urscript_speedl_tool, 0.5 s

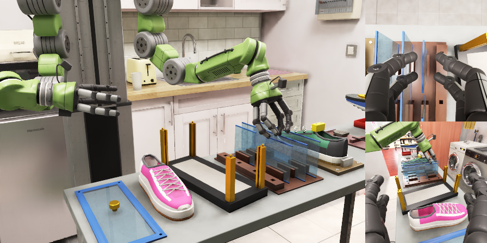R -187 173 856, 96 16 24, 25 0 -97, 126, tips 18 -74 147, 18 74 147, -18 74 147, -18 -74 147. L 272 294 931, 25 88 -40, -87 3 -48, 27, tips 19 22 147, 18 -21 147, -18 -21 147, -18 21 146. Base. Camera 448, -1 27 96, 100 2 0

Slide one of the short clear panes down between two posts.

speedl(in_tool([0.000, 0.000, -0.001, 0.00, 0.00, 0.00]), a=5) # right
rq_move(0) # right
set_thumb([0.000, 0.000, 0.000]) # right
set_index([0.000, 0.000, 0.000]) # right
set_middle([0.000, 0.000, 0.000]) # right
set_ring([0.000, 0.000, 0.000]) # right
speedl(in_tool([-0.011, -0.007, 0.023, -0.05, 0.00, -0.04]), a=5) # left
rq_move(224) # left
set_thumb([0.000, -0.014, 0.000]) # left
set_index([0.000, 0.011, 0.000]) # left
set_middle([0.000, 0.009, 0.000]) # left
set_ring([0.000, -0.007, 0.000]) # left
set_base([0.000, 0.000, 0.000])
